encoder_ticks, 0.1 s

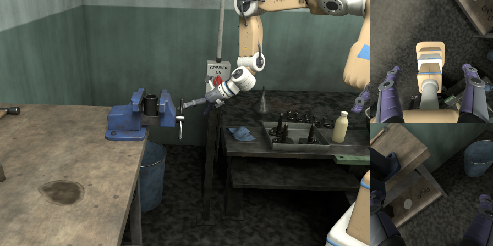R joints 142 95 127 100 46 -49 -120, 155 -691 911, 43 -63 -64, -89 -19 -41, 126, tips 0 -101 127, 0 102 129. L joints 121 -13 -98 93 -72 29 -71, 283 -26 1159, 0 0 -100, 0 -100 0, 126, tips 0 75 146, 0 -74 147. Torso joints 645. Camera 957 83 1400, -64 -64 -43, -72 70 3
3660,3124,3495,3191,2571,1496,685,126,0,-101,127,0,102,129,3427,1895,929,3112,1232,2379,1246,126,0,75,146,0,-74,147,645

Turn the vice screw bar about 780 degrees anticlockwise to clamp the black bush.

3652,3046,3491,3291,2597,1441,695,126,0,-108,119,0,102,129,3426,1897,928,3114,1233,2378,1246,126,0,75,146,0,-74,147,645
